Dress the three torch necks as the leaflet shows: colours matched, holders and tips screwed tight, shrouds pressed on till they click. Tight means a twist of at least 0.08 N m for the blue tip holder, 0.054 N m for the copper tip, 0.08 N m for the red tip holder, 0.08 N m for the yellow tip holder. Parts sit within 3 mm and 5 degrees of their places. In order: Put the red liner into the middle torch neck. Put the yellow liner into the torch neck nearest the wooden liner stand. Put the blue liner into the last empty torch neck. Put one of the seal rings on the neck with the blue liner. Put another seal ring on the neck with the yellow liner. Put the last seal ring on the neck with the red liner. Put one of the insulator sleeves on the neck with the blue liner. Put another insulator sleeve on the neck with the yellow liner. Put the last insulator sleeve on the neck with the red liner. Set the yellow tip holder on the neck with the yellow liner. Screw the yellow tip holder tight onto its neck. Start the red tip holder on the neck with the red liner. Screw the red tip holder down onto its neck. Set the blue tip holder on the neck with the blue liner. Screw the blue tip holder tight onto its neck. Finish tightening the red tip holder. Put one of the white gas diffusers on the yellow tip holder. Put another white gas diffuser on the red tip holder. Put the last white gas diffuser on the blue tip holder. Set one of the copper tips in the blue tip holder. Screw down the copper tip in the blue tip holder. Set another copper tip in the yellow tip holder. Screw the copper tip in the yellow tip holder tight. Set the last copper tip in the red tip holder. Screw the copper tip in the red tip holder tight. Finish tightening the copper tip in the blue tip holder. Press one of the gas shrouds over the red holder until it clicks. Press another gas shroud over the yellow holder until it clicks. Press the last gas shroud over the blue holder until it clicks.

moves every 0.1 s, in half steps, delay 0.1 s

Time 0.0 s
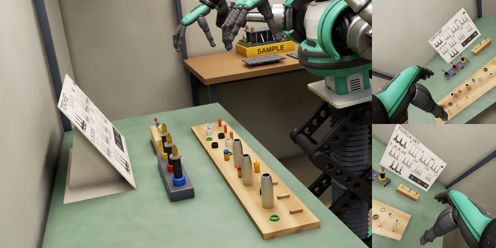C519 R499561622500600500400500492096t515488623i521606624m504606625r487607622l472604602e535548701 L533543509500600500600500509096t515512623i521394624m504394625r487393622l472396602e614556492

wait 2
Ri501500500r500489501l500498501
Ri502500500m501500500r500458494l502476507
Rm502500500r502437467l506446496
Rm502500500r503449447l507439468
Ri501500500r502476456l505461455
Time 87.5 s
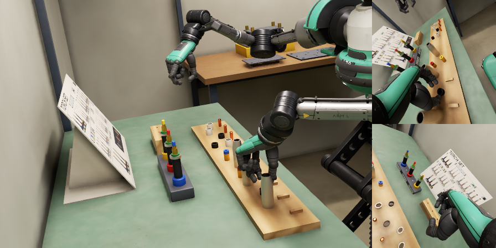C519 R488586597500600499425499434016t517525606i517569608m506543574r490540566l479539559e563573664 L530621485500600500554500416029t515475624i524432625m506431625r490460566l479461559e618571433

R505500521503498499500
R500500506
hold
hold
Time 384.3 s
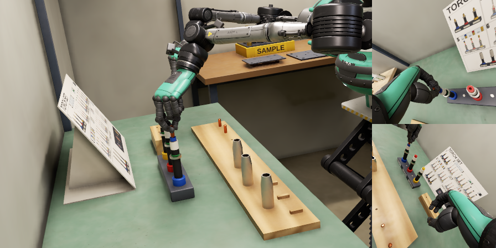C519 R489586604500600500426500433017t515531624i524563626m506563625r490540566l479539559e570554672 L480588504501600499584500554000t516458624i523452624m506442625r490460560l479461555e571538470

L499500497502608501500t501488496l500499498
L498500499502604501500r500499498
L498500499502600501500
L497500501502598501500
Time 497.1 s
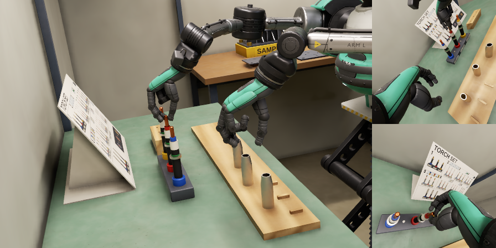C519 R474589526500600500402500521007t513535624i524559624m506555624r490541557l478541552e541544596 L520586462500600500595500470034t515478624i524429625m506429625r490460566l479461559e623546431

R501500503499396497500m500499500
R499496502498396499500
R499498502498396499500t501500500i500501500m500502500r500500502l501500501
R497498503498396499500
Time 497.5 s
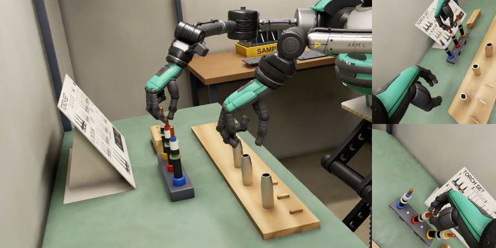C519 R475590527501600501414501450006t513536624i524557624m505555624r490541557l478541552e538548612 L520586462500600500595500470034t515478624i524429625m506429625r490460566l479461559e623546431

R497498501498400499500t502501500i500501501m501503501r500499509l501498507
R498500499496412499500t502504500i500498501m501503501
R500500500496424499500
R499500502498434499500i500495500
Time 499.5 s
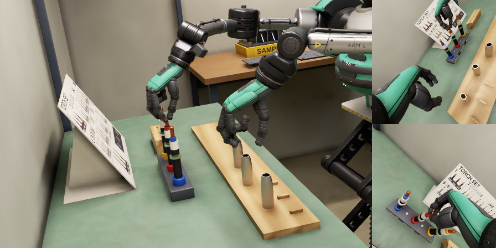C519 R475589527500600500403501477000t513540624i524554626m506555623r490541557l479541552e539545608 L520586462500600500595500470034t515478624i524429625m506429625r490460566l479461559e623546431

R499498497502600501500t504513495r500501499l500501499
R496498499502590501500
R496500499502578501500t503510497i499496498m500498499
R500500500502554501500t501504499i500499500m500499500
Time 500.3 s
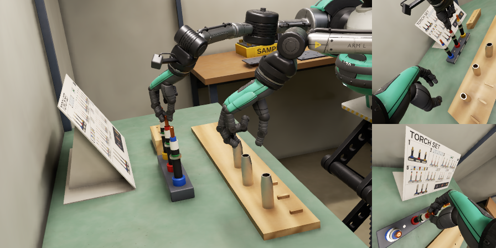C519 R475589526500600500425500566003t512538624i524555625m506556624r490541557l478541551e548546576 L520586462500600500595500470034t515478624i524429625m506429625r490460566l479461559e623546431

R501500503500436500500t501498500i500503500m500503500
R500500504500418500500
R501500503499406497500m501500500
R503500503499400497500m500498500
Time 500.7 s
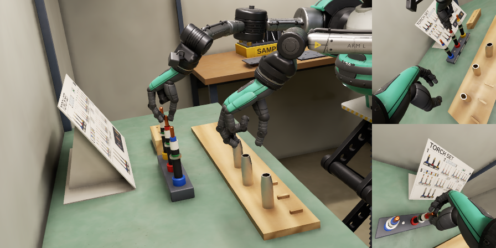C519 R474589526499600501405499531009t513535624i524558625m506559624r490541557l478541552e541545593 L520586462500600500595500470034t515478624i524429625m506429625r490460566l479461559e623546431

R503498503499396497500
R501498503498394499500t501499500i500502500m500500501r500500502l501499502e494522573
R499500502498394499500r500501505l501498503
R499498502498396499500t502499500m500502501r500500505l501499505
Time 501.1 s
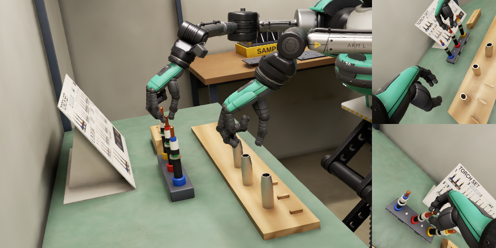C519 R475590527500600501409500459008t513535624i524559625m506558624r490541557l478541552e538549611 L520586462500600500595500470034t515478624i524429625m506429625r490460566l479461559e623546431

R497500503498398499500t501499500l500499504
R496498500496404499500t501504500i500495500m500496500r500499505l500500505
R498500499496416499500
R498500499498424499500i500495500m500496500
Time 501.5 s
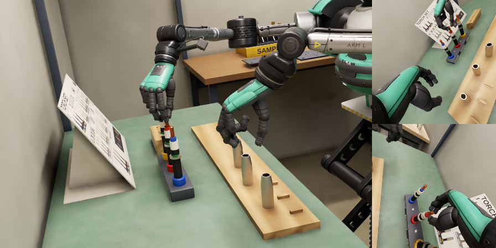C519 R474589527500600501459501409010t515535624i524560626m507559625r490541563l478539558e538555611 L520586462500600500595500470034t515478624i524429625m506429625r490460566l479461559e623546431

R500500500499440502500t500504500i500499499m500496500
R502500501499468502500t500504500m500501500
Rt501504499i499497499m500499500
Rt501508497i499494499m499498499r500500497l500500497
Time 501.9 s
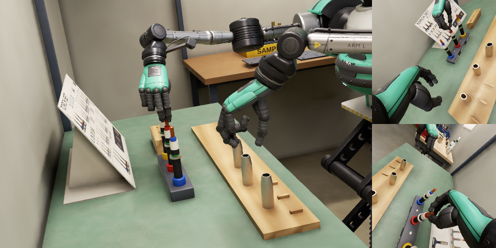C519 R474589527499600500499500400003t515538625i524557625m507554625r490540566l479539560e539554598 L520586462500600500595500470034t515478624i524429625m506429625r490460566l479461559e623546431

R500500500500500500500t501508497m499495498l501500497
Rt501509497i499493498m499495498r500500497
Rr500500497l501501497
R500498500500514500500
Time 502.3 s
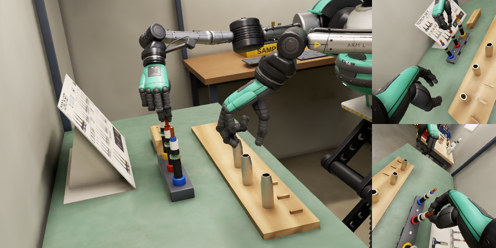C519 R474589527499600500499500400000t515539624i524555626m506553625r490540563l479539557e539554597 L520586462500600500595500470034t515478624i524429625m506429625r490460566l479461559e623546431

R500498500500540500500i498494498r500500497e489506562
R502498501500562500500r500500497l500500498
R502500501500576500500
R503500499500588500500t502511496i498493497r499501497l500500498
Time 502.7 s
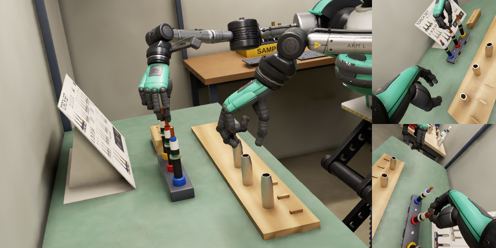C519 R474589527499600500474500403000t514540624i524555626m505551624r491540560l479540554e538555607 L520586462500600500595500470034t515478624i524429625m506429625r490460566l479461559e623546431

R503500497499598497500t503513495i498491497m500497498l500501498
R501500496499602497500
R501500496500604500500r500501499e504464474
R500500496502604501500m500497499l500501499
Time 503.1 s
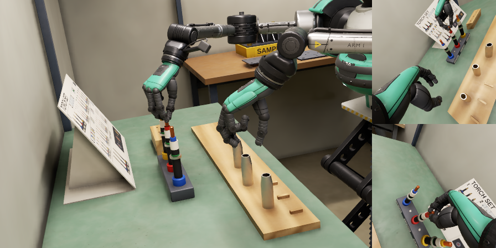C519 R475589527501600500420500440000t514540624i524555626m505551623r490541557l479541552e538551614 L520586462500600500595500470034t515478624i524429625m506429625r490460566l479461559e623546431

R500500496500604500500
R500500496500606500500t503513496r500502499e514484407
R500500496503602499500
R500500496503592499500
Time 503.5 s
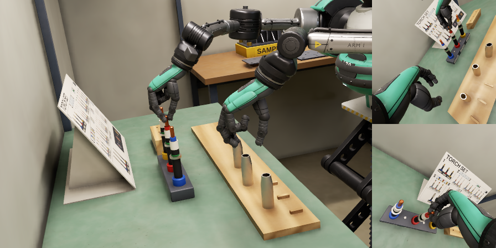C519 R475589527500600499401500511000t513540624i524554625m505550623r490542556l478542551e540546601 L520586462500600500595500470034t515478624i524429625m506429625r490460566l479461559e623546431

R498500495503582499500
R499500497501558498500t503510496i498496498m500500499r500499501l501499501
R501500498500530500500t503502499i499502500m501505501r500500504l501498504
Rt503495500i500506500m501509501r500499506l500499505
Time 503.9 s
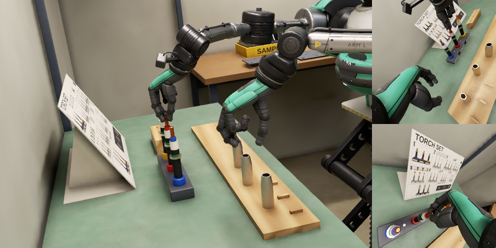C519 R475589526500600499422500563000t512540624i524553625m505551624r490543556l478542551e546547579 L520586462500600500595500470034t515478624i524429625m506429625r490460566l479461559e623546431

R500500500501496498500t503493501i500506500m501509502r500498508l501498507
R498500499501468498500t502493501i500505500m501509502l500499505e480488548
R500502500501438498500t500496500
R502500505501418498500t500499500i500501500m500501500r500500502
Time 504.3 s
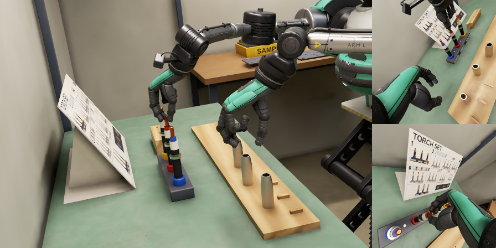C519 R475589526499600500419500559011t515534624i524560625m506560625r490541564l479539558e546546580 L520586462500600500595500470034t515478624i524429625m506429625r490460566l479461559e623546431

R504498506499406497500m500499500
R502500505499398497500t500501500i500499500e479506606
R501500503499396497500
R502498501498396499500
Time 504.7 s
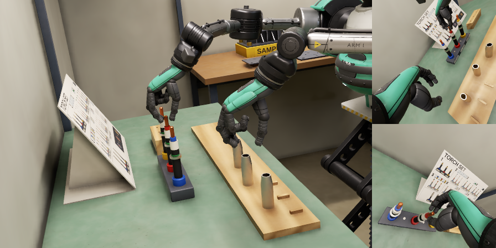C519 R475590527500600501400500498013t515533624i524561625m507561625r490540566l478539559e539546603 L520586462500600500595500470034t515478624i524429625m506429625r490460566l479461559e623546431

R499498502498394499500e495528552
R499500504498396499500
R497498503496398499500
R497500501496402499500t500504500i500496500m500496500
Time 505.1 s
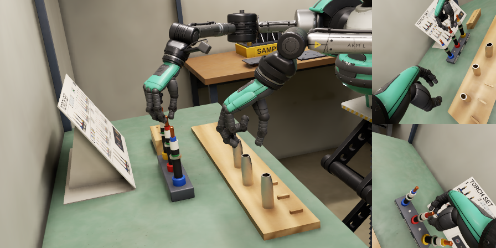C519 R475589527500600501428501430012t515533624i524560625m507561625r490541566l478539559e538551613 L520586462500600500595500470034t515478624i524429625m506429625r490460566l479461559e623546431

R498500499498414499500t500505500i500495500m500495500
R498500499498426499500i500495500m500495500
R500498500498438499500t500504500i500494500m500494500
R502500501498464499500t499500500i500499500m500494500
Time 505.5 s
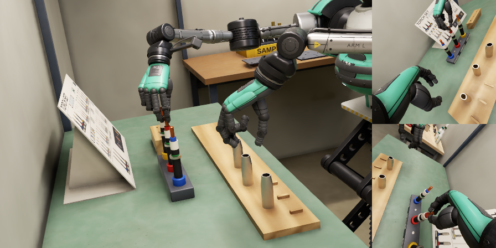C519 R474589527500600501483501402005t515537625i524557626m507556625r490541566l478539559e538555604 L520586462500600500595500470034t515478624i524429625m506429625r490460566l479461559e623546431

R502500501500488500500t500504499i499497499m499499499
Rt501510497i499496498m499498498r500500498l500500498
Rt501512496i499495498m499498497r500500497l501500497
R500500500502508501500t501510496m500497498
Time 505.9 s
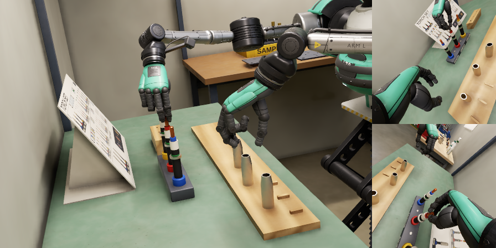C519 R474589527500600500499500400002t515538625i524555626m506554625r490541566l478539559e540554596 L520586462500600500595500470034t515478624i524429625m506429625r490460566l479461559e623546431

R500498500502532501500t501510497i498494498m500495498r500500497l501501497
R503498499500556500500t501510497r500500497e489504579
R502498501500572500500t501511497i498494498l500500498
R502500501500584500500t502513495i498493497r500500497l500500498
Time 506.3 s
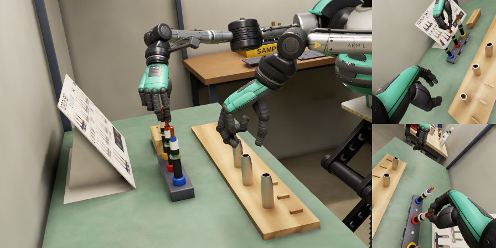C519 R474589527500600501478501403000t515539624i524554626m506553625r490540562l479540555e538555605 L520586462500600500595500470034t515478624i524429625m506429625r490460566l479461559e623546431

R503500499500594500500t502514495i498492497m500495498l500500498
R503500499500600500500r499500497l500501498
R501500496500602500500m500495497r499501497l500501498e504460482
R501500496500604500500
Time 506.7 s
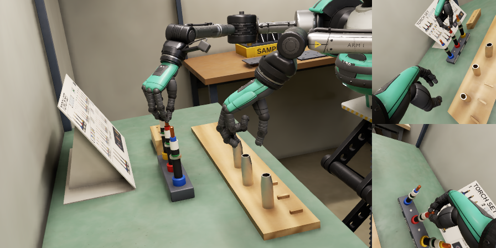C519 R475589527501600501423501436000t515540624i524555626m506553625r490540559l479540553e538550614 L520586462500600500595500470034t515478624i524429625m506429625r490460566l479461559e623546431

R501500496502606501500
R499500497502606501500
R499500497502602501500r500502499l500501499e518490396
R499500497502594501500
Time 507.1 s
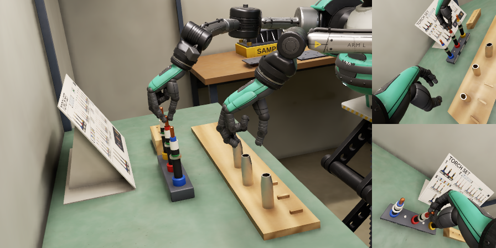C519 R475590527500600500400500505000t514539624i524554626m506552624r490541557l478541551e540545602 L520586462500600500595500470034t515478624i524429625m506429625r490460566l479461559e623546431

R499500497503586499500
R499500497501566498500t502512495i498494497m500496498l500500501
R501500498501540498500t501505498i499499499m500501500r500498503l501498504
Rt501497500i500505500m500506501r500499505l501498506
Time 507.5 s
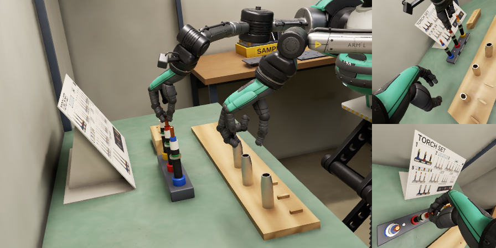C519 R475589526500600500420500560000t514539624i524554625m506552624r490543556l478542551e546546580 L520586462500600500595500470034t515478624i524429625m506429625r490460566l479461559e623546431

R500500500500500500500t501494500i500506500m500508501r500498506l501498507
R499500502500476500500i500506500m500508501
R501500503501446498500r500500502l500499503
R502500505499424497500i500501500m500501500r500500502
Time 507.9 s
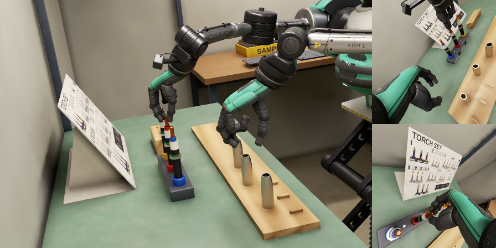C519 R475590526500600500420500560010t515534624i524560625m506560625r490541562l479539558e546546580 L520586462500600500595500470034t515478624i524429625m506429625r490460566l479461559e623546431

R503500503499410497500m500499500r500500502l500500501
R503500503499400497500i500499500r500500502
R501500503498396499500r500500502
R499498502498396499500
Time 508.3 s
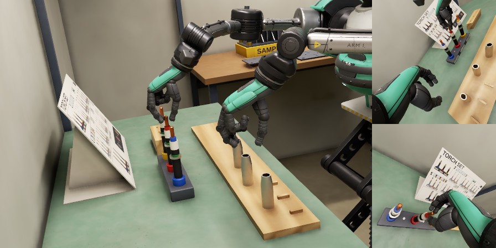C519 R475590527500600501400500503013t515533624i524561625m506561625r490541564l478539559e539546601 L520586462500600500595500470034t515478624i524429625m506429625r490460566l479461559e623546431

R499498502498396499500
R499498502498396499500e498528533
R497500503498396499500
R497498503498400499500t500501500i500498500m500498500
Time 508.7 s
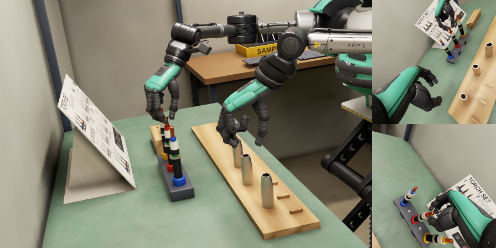C519 R475590527500600502425501434012t515533624i524560625m506560625r490541566l478539560e538552613 L520586462500600500595500470034t515478624i524429625m506429625r490460566l479461559e623546431

R498500499496410499500t500503500i500495500m500495500
R499500497496420499500m500495500
R498500499498432499500t500503501i500495500m500495500
R502500501500458500500t500503501i500499500m500495500
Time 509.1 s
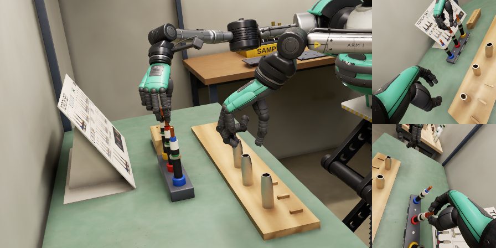C519 R474589527499600500480500402007t515535624i524557626m506556625r490541566l478539560e538556605 L520586462500600500595500470034t515478624i524429625m506429625r490460566l479461559e623546431

R502500501500484500500t500504500m500495500
R501500503500496500500t500502500i500499500m500499500
Rt500506498i499495499m500497498
Rt501511496i498493498m500495497r500500497l501500497
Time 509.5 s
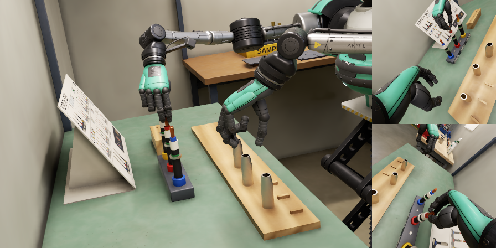C519 R474590527500600500500500400003t515537625i524556626m506553626r490541566l478539560e539554597 L520586462500600500595500470034t515478624i524429625m506429625r490460566l479461559e623546431

R500500500502506501500t501514495i498491497m499492496
R500498500502530501500t501513495i498492497r500500497
R501498503500556500500t501512496r500500497l501500497e489508579
R501498503498572499500t501510497i499494498m500497499
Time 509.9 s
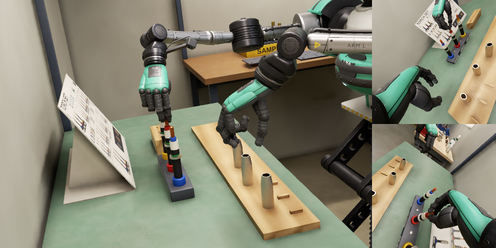C519 R474590527500600501491501400000t515539624i524554626m505551624r490541563l479539557e539555600 L520586462500600500595500470034t515478624i524429625m506429625r490460566l479461559e623546431

R502498501500584500500t501511497i498493498m501498499r500500497
R503500499500594500500t501512495i498492497m500497498r500500497l500500498
R503500499500600500500t502513495l500500498
R501500498500602500500i498491496r500501497l500501498e503462486
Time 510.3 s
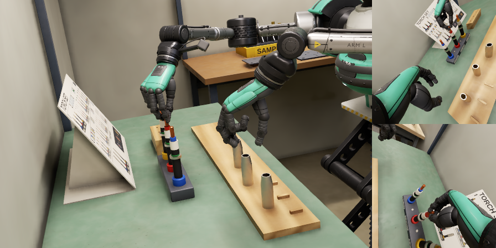C519 R475590527500600501437501422000t515540624i524555626m506549624r490540560l479539554e538553614 L520586462500600500595500470034t515478624i524429625m506429625r490460566l479461559e623546431

R499500497500604500500m500496499
R499498497500606500500
R496498499500606500500m500497499r499501499l500501499
R496498499500604500500e517486398
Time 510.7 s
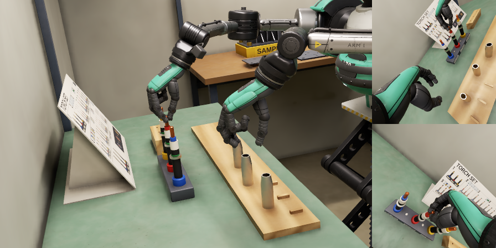C519 R475590527500600500401500484000t513541624i525553625m506548624r490541557l479540552e539547607 L520586462500600500595500470034t515478624i524429625m506429625r490460566l479461559e623546431

R498498499503596499500
R498498499503588499500r500502499l500501499
R497498501500570500500t503512496i498494498m500499499r500501500l500501500
R499498502500542500500t503505498i499499499m501504500r500500503l500500502
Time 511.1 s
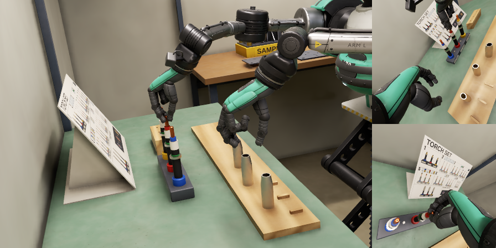C519 R475590526500600500414501551000t513540624i524552625m505548623r490542556l478541551e544546585 L520586462500600500595500470034t515478624i524429625m506429625r490460566l479461559e623546431

Rt502497500i500505500m501510501r500499504l501497505
R499498504501500498500t502494501i499507500m501512502r500498508l501498507
R497498503501480498500t502493501i499507501m501512503
R500500500501450498500t501495501l500500504
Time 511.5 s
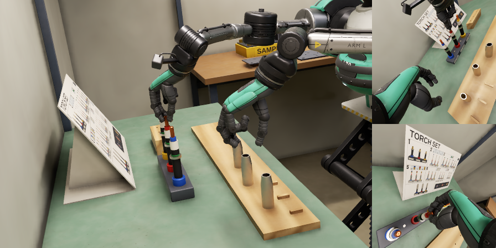C519 R475589527500600500424500565005t514537624i524557625m506555624r490541561l479539556e547547577 L520586462500600500595500470034t515478624i524429625m506429625r490460566l479461559e623546431

R502500501500426500500t500498500i500501500m500502500r500500502e462488605
R503500503498410499500m500499500
R502500505499402497500t500501500
R501500503499396497500e485508595
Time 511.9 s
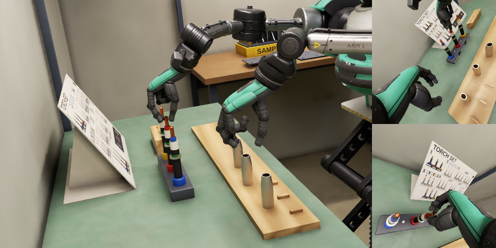C519 R474589527500600501403500524013t515533625i524560625m507561625r490541565l478539559e540545596 L520586462500600500595500470034t515478624i524429625m506429625r490460566l479461559e623546431

R501500503499394497500
R501498503498396499500
R499500502496396499500
R497498501496398499500
